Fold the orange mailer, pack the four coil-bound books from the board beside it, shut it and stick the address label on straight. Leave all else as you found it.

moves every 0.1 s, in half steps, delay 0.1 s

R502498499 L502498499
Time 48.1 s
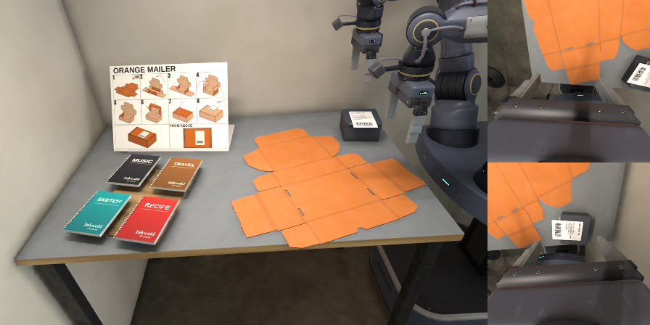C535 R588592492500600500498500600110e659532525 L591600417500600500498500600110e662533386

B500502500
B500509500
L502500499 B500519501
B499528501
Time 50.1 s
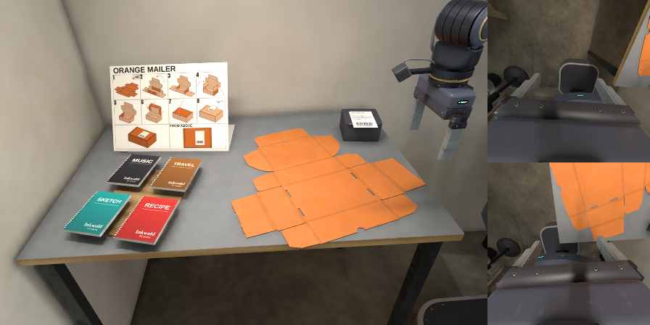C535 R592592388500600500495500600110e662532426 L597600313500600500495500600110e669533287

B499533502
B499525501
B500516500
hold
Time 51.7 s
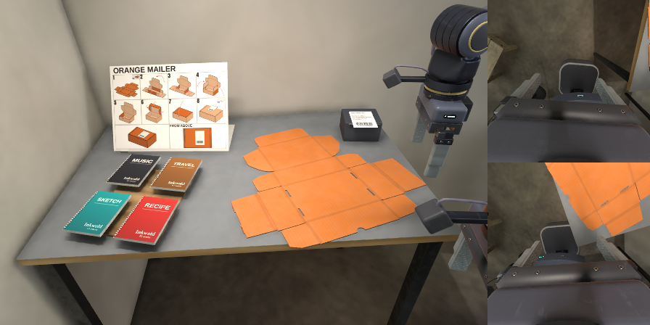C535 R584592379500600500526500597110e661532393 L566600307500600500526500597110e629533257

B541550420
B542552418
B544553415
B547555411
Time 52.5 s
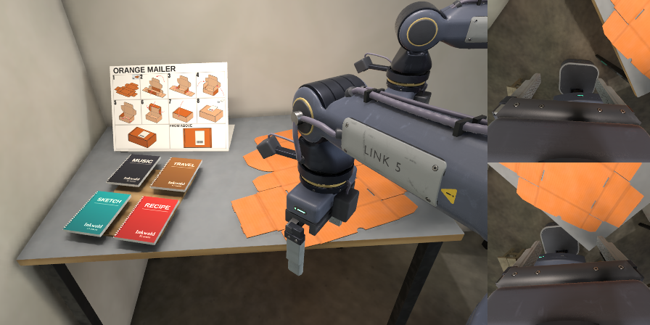C535 R573593390500600500568500573110e648532367 L523600335500600500568500573110e556533262

B543552417
B542550421
B540548423
B537545427
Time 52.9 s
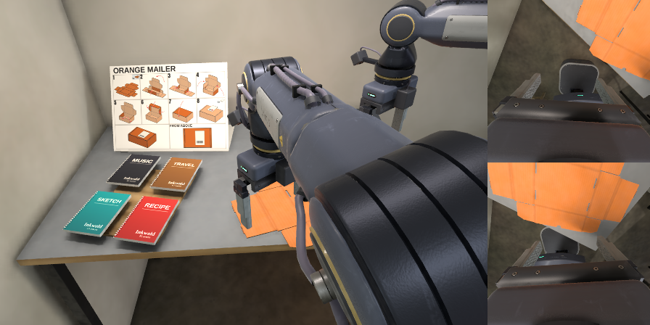C535 R569592399500600500585500553110e634532355 L507600359500600500585500553110e516533282

B534542434
B532540438
B528536444
B524530452
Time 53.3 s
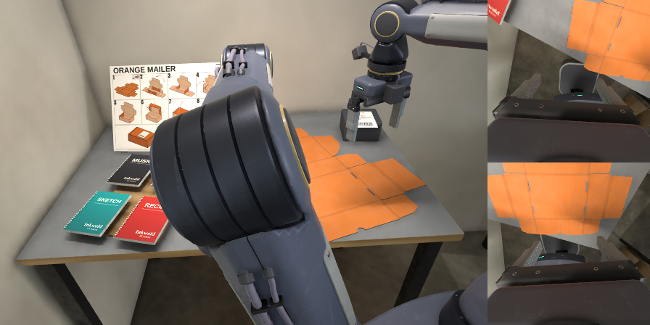C535 R568593404500600500592500538110e627532351 L500600375500600500592500538110e499533295

B520526459
B517522466
B513517474
B509512482
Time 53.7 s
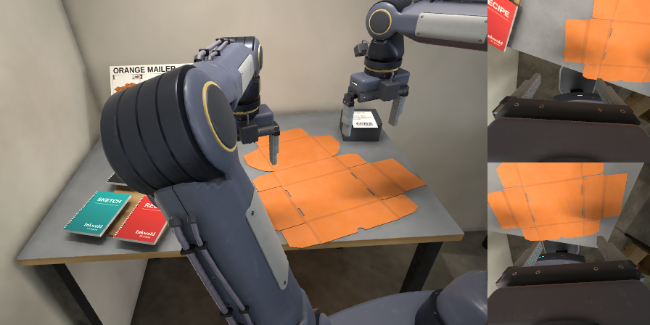C535 R568592408500600500596500528110e620532348 L497600387500600500596500528110e486533309

B505507489
B502503492
B504505482
B507510466
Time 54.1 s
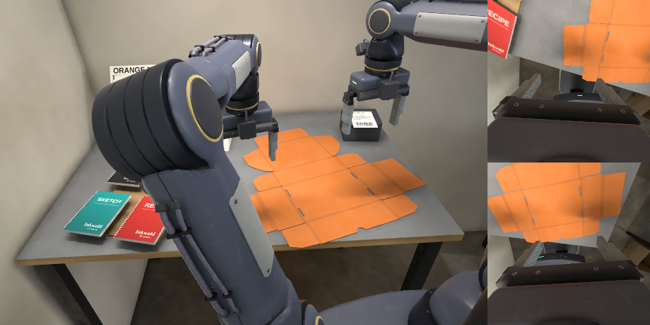C535 R571592409500600500597500523110e618532347 L498599391500600500597500523110e482533315

B509513454
B509513454
B507510466
B503504484
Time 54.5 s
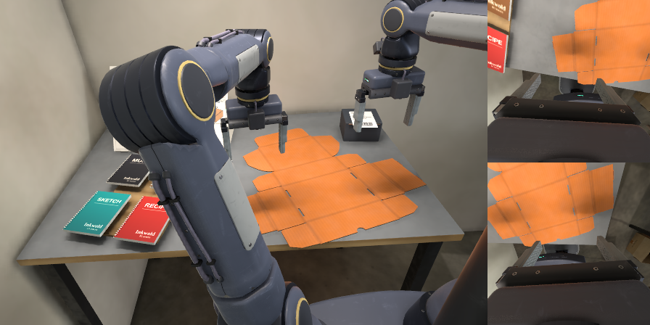C535 R578593410500600500599500511110e617532342 L504600400500600500599500511110e479533326

hold
hold
hold
hold
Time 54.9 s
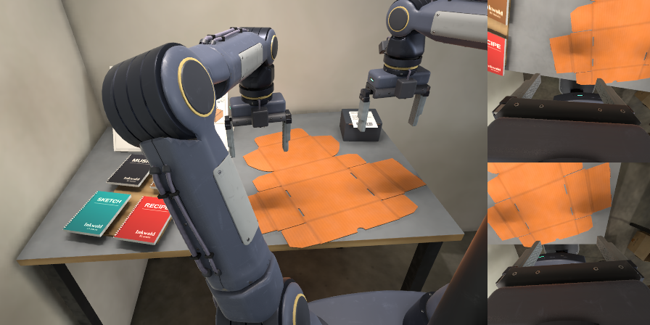C535 R579592409500600500599500511110e618532341 L505600400500600500599500511110e479533327

R499498498 L499498498
R501486498e500488500 L501486498e500488500
R501470498e500472500 L501470498e500472500
R499456498e500460500 L499456498e501460502
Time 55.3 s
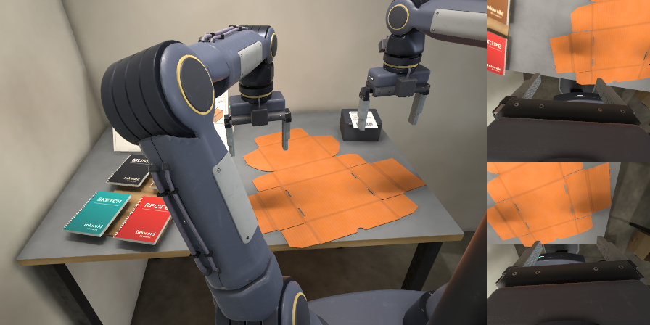C535 R579590409500600500599500511110e618529342 L505597401500600500599500511110e479530327

R499454498e499456502 L499454498e501456502
R499460498e499458502 L499460498e501458502
R501476498e501472502 L501476498e501472502
hold
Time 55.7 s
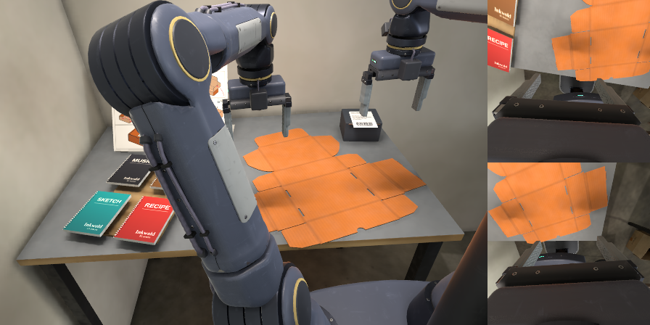C535 R578582409500600500599500511110e618522342 L505589401500600500599500511110e479523327

hold
R499498498
L499498498
R499498498500500500460 L499498498500500500460
R515524496500496500460 L505520486500496500460
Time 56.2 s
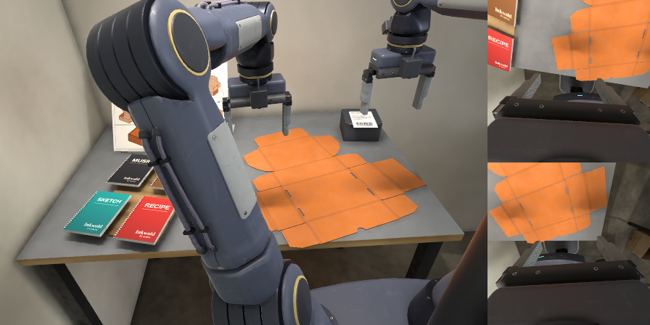C535 R578582409500600500599500511110e618521342 L505589401500600500599500511110e479522327

R540562496500492500460 L512554466500492500460
R559590495500490500500 L518578450500490500500
R565598495500488500460 L521586445500488500460
R563598494502488499460 L519586447502486499460
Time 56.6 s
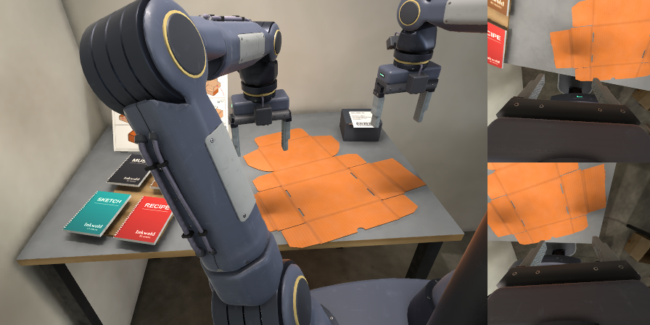C535 R585593409500600500599500515085e620521340 L507599395500600500599500515087e478522325

R561596494502488499460 L519586447502488499460
R563598494500488500460 L519586445500488500460
R563598496500488500460 L519586447500488500460
R559596495500488500460 L516584452499488498470
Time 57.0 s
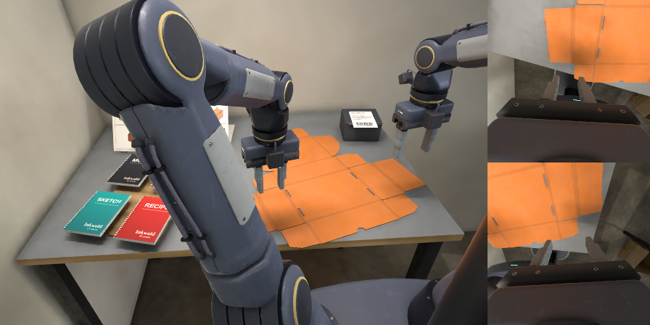C535 R599616408500600500597500525052e623523343 L511619383500600500597500525023e479522324

R552594495502490499460 L514582459499490498500
R538590494502492499470 L509578471500494500500
R520586497 L504576484
R506562498 L500554494
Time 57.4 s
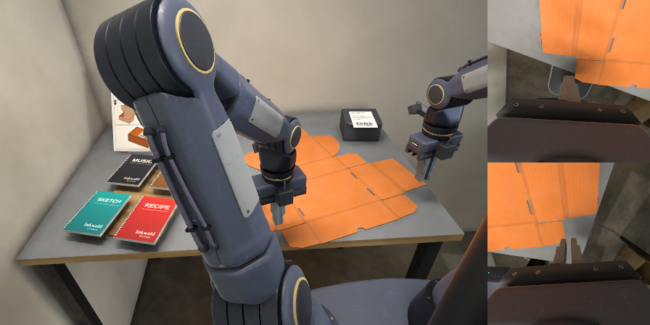C535 R608633408500600500595500531001e623525349 L514634377500600500595500531000e481522330

R502528499 L499524498
hold
hold
hold
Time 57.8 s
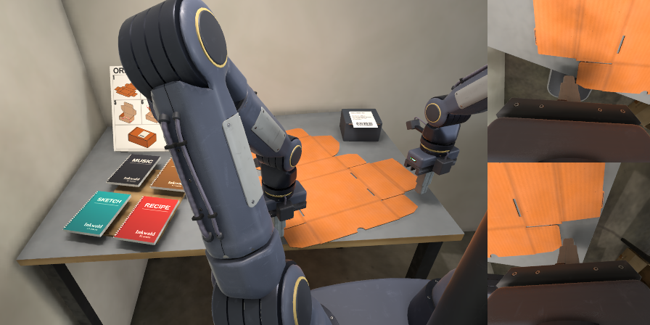C535 R609642408500600500595500531000e622526355 L514641376500600500595500531000e483523335

hold
hold
R499496498
hold
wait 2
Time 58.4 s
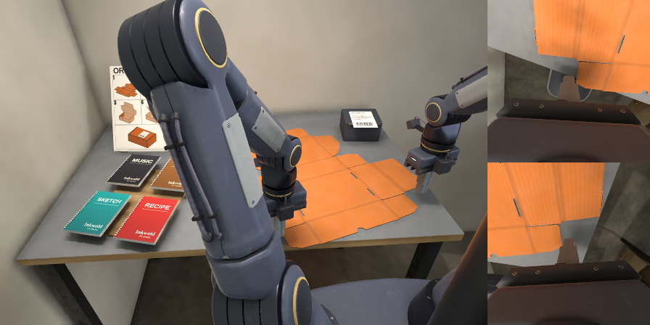C535 R609641408500600500595500531000e622526354 L514641376500600500595500531000e483523335

R498522499 L501524498500498500500
R498544499 L504544499
R499542498 L504542499
R501522498 L502522499
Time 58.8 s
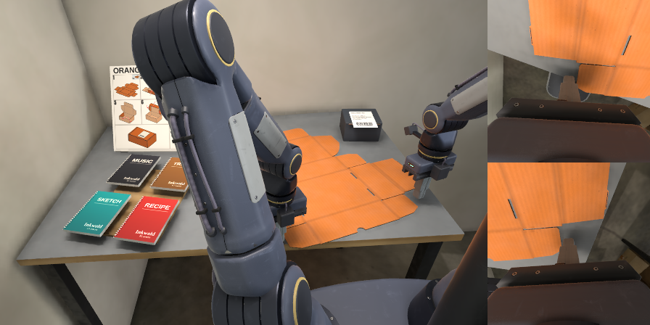C535 R609647408500600500595500531000e621528358 L514647376500600500595500532000e485524340

R499510496 L499510496
R499508498500498500500 L499508498
hold
hold
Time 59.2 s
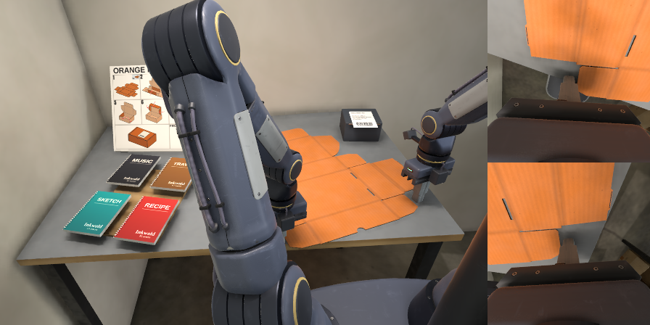C535 R609649408500600500595500532000e621529361 L514649376500600500595500531000e486525343

R493502496 L508502500
R486500493 L515502502
R483500492 L518500504
R486500493
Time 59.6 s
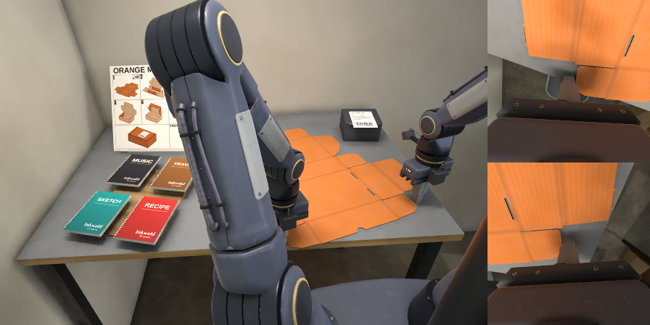C535 R607649407500600500595500532000e620529360 L516649377500600500595501532000e488525344

R487500489500504500500 L496500501499502498500
R480500480501506502500 L484500502501506498500
R470500471499510502500 L469500506502510499500
R461500463499512502500 L459500509502512499500
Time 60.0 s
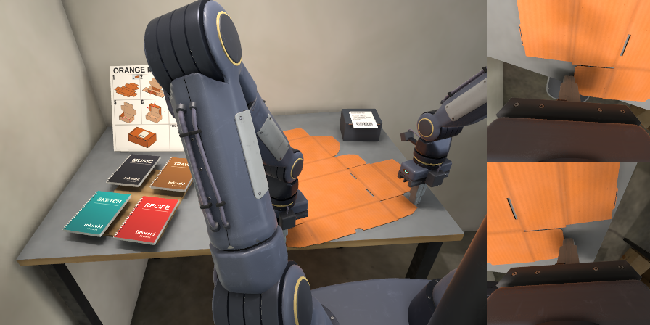C535 R605649404500600501596500528000e619528359 L513649377500600500596500528000e486526343

R454500458498514501500 L452500513499514498500
R451500455501516502500 L448500514499516498500
R453500456501516502500 L452500515502516499500
R502500501500498500500 L502500499500500500510
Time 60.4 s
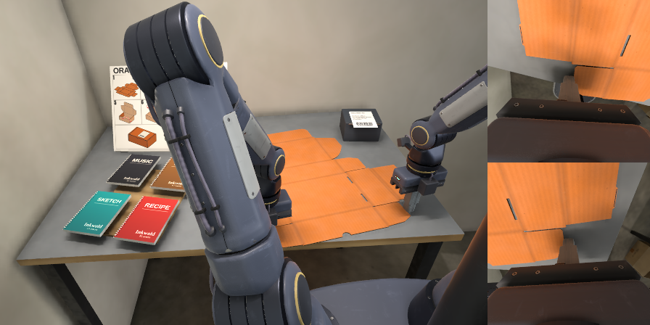C535 R599649398502600501598498519000e616526357 L506649378499600499598501522000e481526342

L509500502501500498505
L509500502
hold
hold
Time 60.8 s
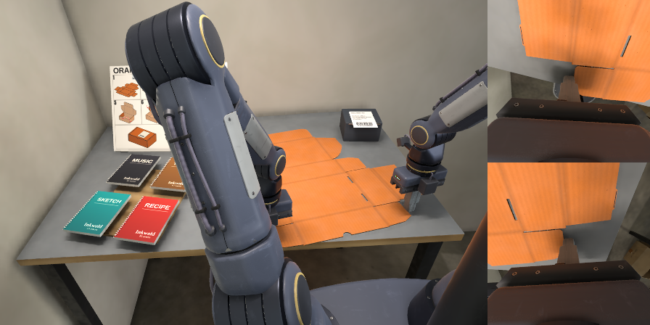C535 R600649399502600501598498521000e616526357 L506649378499600499598501522006e482526342

hold
hold
R498498499499498502500 L504498499501502498500
R497498497499498504500 L504498499503502497500
R492498492499502504500 L498498501503502497500
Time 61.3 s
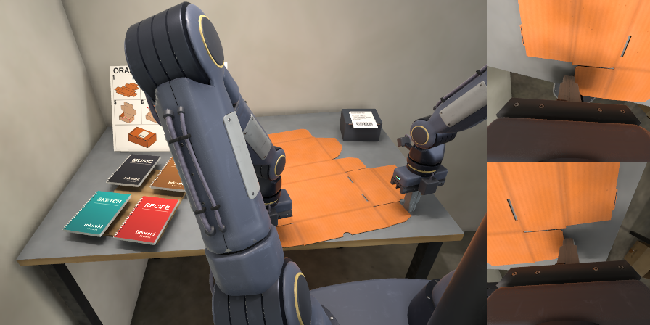C535 R600649399501600500598499522000e616526357 L507649379500600499598500521000e481526342

R486498485501504502500 L490498503502504499500
R478498481501506502500 L481498507500508500500
R474498478501508502500 L475500509502510499500
R471498477501510502500 L473500509501510498500
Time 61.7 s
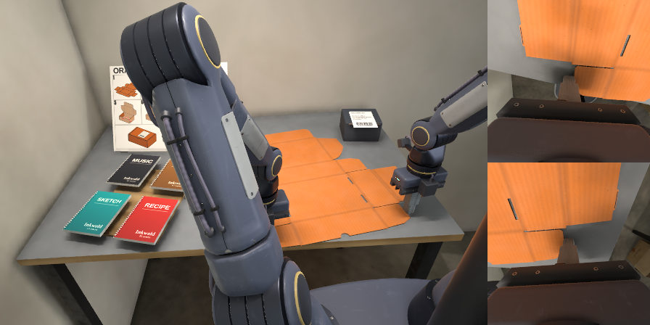C535 R598649397500600500598500518000e615526356 L504649379500600500598500517000e479526341

R471498475500508500500 L473498509501508498500
R474498478501508502500 L477498508502506499500
R477498483499506502500 L483498505502506499500
L492498502
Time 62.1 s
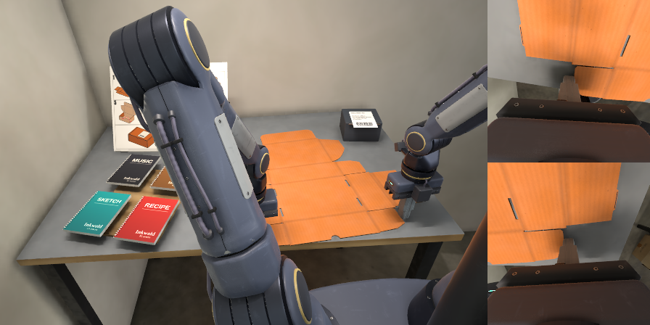C535 R593649392500600500599500512000e613525354 L498649381500600500599500512000e477527340

R493498496
hold
hold
R496500499 L504500499
R494502500 L506502500
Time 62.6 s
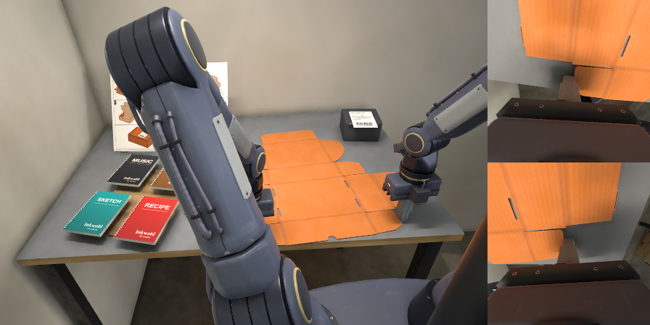C535 R592649392500600500599500511000e613525354 L497649381500600500599500511000e477527340

L508502500
R493500498 L508500500
R491494498501500502500 L508496500
R491488498 L508488500
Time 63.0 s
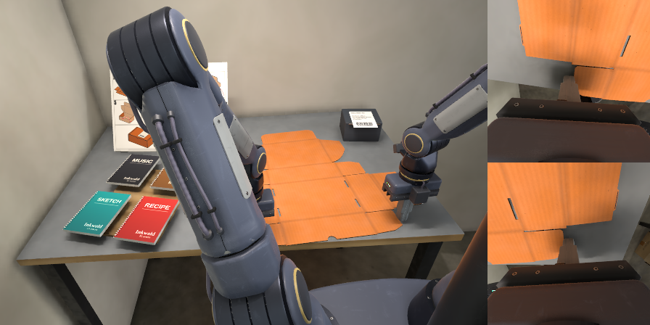C535 R592649392500600500599500511000e613525355 L497649381500600500599500511000e477527341

R491480498 L510480499
R489476499 L512476499
R485470498 L515470500
R483464498 L517464502
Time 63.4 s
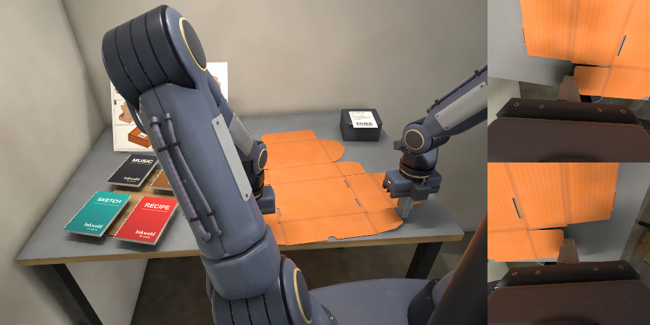C535 R592645392501600500599499511000e614523351 L498646381500600500599500511000e477525337

R474460496 L525460502
R468460496 L532460502
R460462496 L540462504
R453466494 L547466504
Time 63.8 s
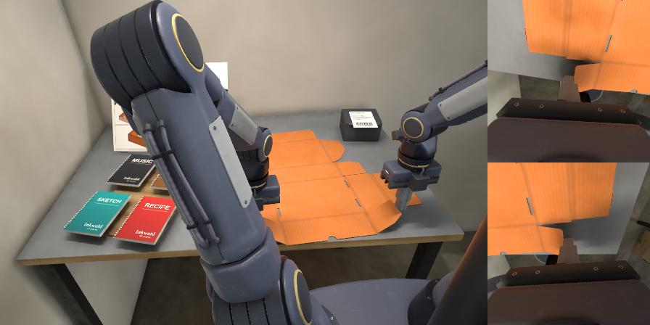C535 R589638391501600499599499511000e616522346 L501638382500600500599500511000e477524332

R449474495 L551474505
R449482493 L551482505
R447492493501500510500 L553492505502500491500
R445500494498500517500 L555500506502502483500
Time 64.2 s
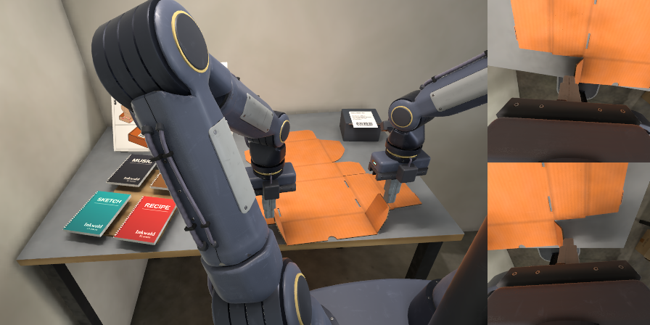C535 R578631390499600500599501511000e614521344 L511631383501600500599499511000e479523332

R447514493498500523500 L553514505502502475500
R451526494497500528500 L549526504503500472500
R459532494497500530500 L540532504505500472500
R465534493497500530500 L536534503505500470500
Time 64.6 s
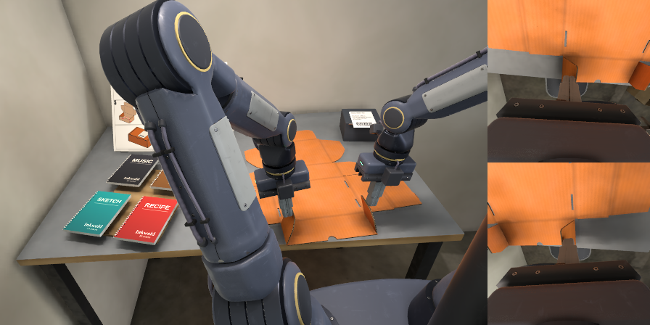C535 R568635389483598498598517511000e614523348 L522635384517598502598482511000e478525336

R472534495498500525500 L527534501504500474500
R478532495497500521500 L521532501503500479500
R482532496 L518532499
R489532497500500506500 L514532498
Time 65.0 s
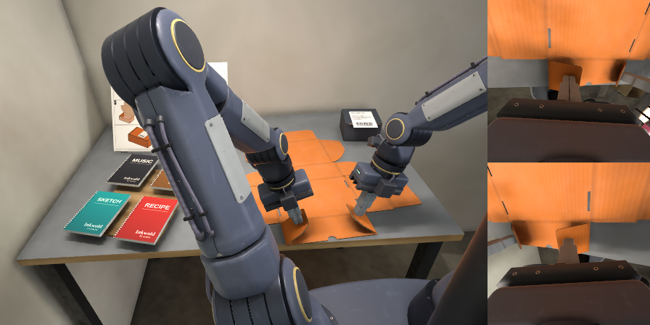C535 R562642389466594496594534510000e615526356 L527642385534594504593466510000e475528343

R491524496 L510524497
R497514497500500500500 L504514499
R504486499501500496500 L498486499499500502500
R512460499501500489500 L487460497498500509500
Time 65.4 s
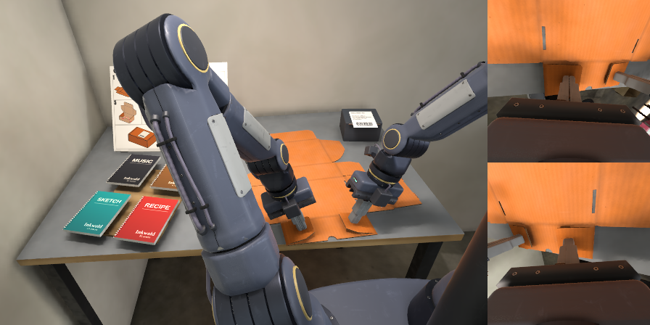C535 R561646388466594496593535510000e614527358 L529646385534594504593465510000e476529345

R527442501503500479500 L472442495499500521500
R546440502504500468500 L455440493498500532500
R568448507505500464500 L434450492497500536500
R586462513504500466500 L414462494497500536500
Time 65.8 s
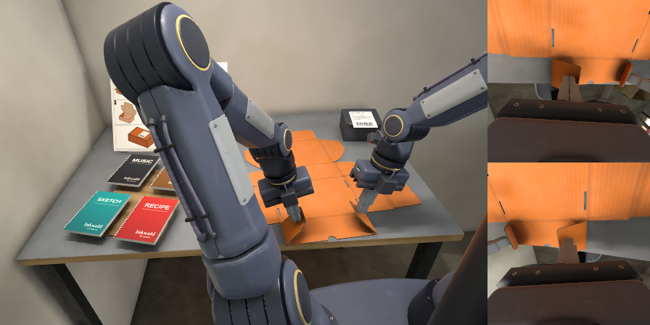C535 R568635389482598498598518511000e614522346 L522635384519598502598481510000e479524333

R598480528503500472500 L400480504497500528500
R604496543501500481500 L391496518496500518500
R598516559501500489500 L392516537499500511500
R589530572 L398530554
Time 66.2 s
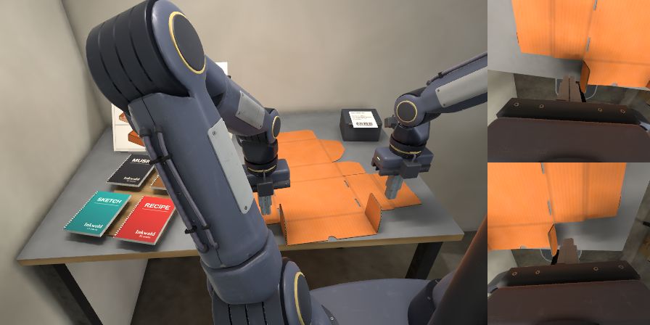C535 R585631394497600500599503511000e617521344 L504631385503600501599497510000e477523330

R578540579 L407540562
R573542582 L411542565
R573542580 L413542562
R567542573 L420542558
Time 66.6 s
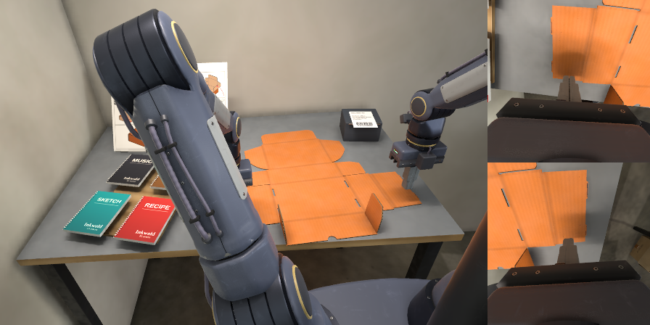C535 R602639410499600500599501511000e617526356 L484639397501600500599499510000e474528340

R546542550 L445542541
R521538524 L474540519
R500526506 L499526504
R489512499 L511512501
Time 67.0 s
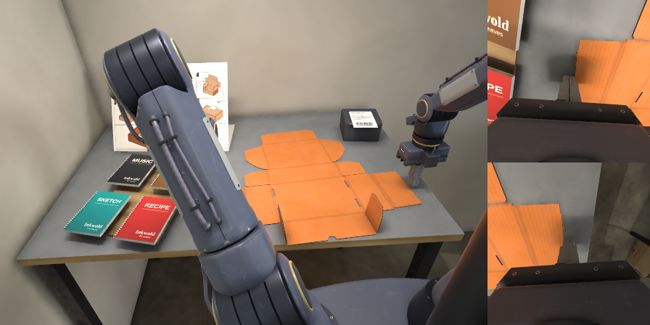C535 R612648422499600500599501511000e617533368 L472649406501600500599499510000e470535351

R487504497 L515502500
R489500497 L513500501
R489496497 L513496501
R489488497 L512490499
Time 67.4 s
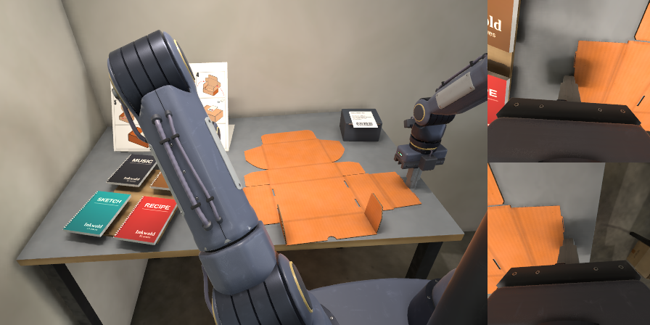C535 R611649422500600500599500511000e616533368 L473649406500600500599500510000e471535351

R489480497 L512480499
R486474495 L514474498
R482468496 L519468501
R478462495 L523462502
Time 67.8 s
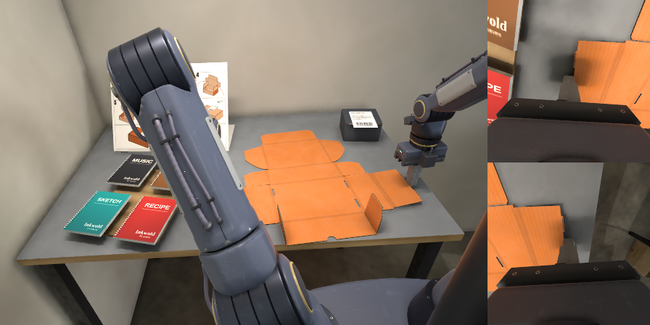C535 R610646422501600500599499511000e616532366 L473646406499600500599500511000e471533349

R472460495 L530458503
R465460495 L538458502
R455460493 L546460502
R449464493 L552466503
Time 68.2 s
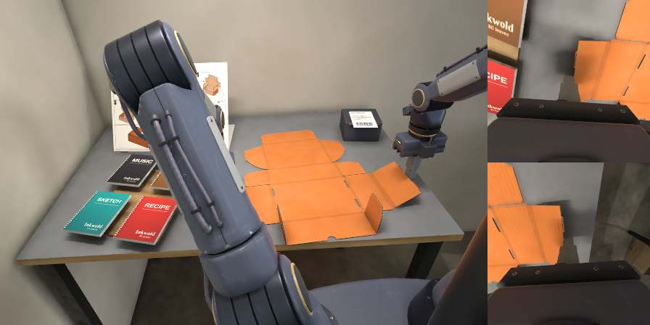C535 R607638421501600500599499511000e616529362 L476638407499600500599501511000e473531345

R442474492 L557474504
R449484493 L553484505
R489502497 L513502501
R535522501 L468522496499500498500
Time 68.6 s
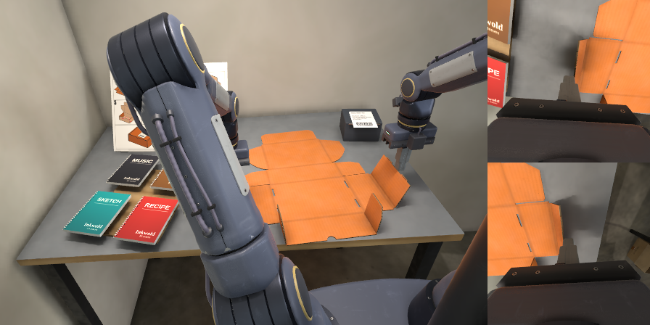C535 R597631420500600500599500511000e614527359 L486631408500600500599500510000e476529344

R561536505 L438536493
R559538505 L440538493
R538522502 L463524493
hold
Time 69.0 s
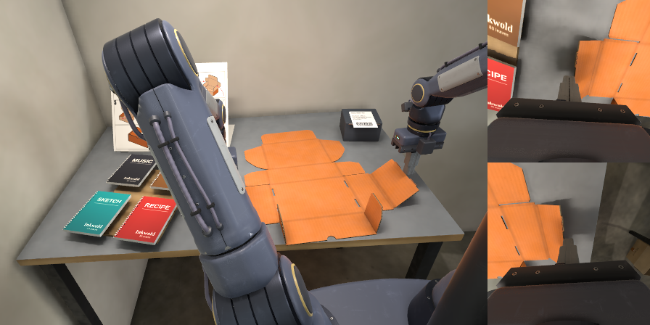C535 R607637421499600500599501511000e617529361 L476637407501600500599499511000e472531345

hold
L499498498
hold
hold
R498498540 L494496541
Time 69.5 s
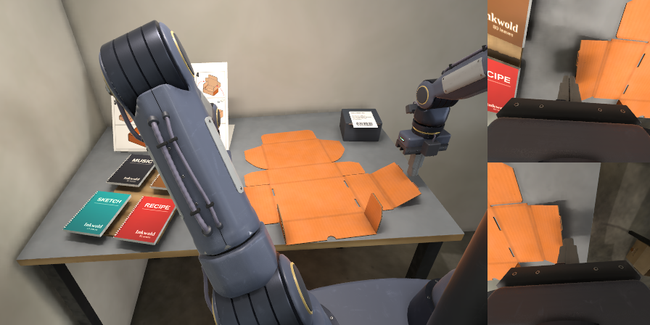C535 R609638422499600500599501511000e617529362 L474638407501600500599499511000e472531345

R495496582 L491494583
R493496607 L489496608500502500500
R487496601500502500500 L494498603
R464508567 L521508579
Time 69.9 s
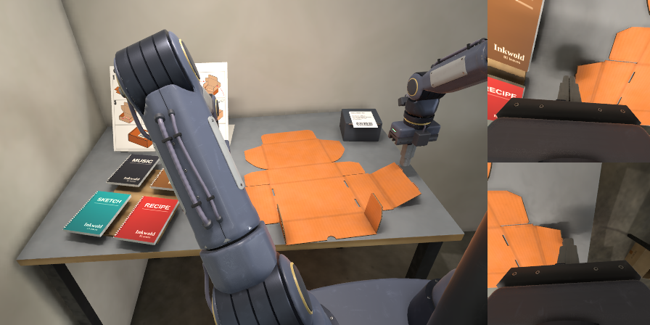C535 R608637438499600500599501511000e614537374 L472637424501600500600499510000e472539358

R433524538 L554520556
R413534516 L580532537
R415538506 L583538524
R440538499 L563540512
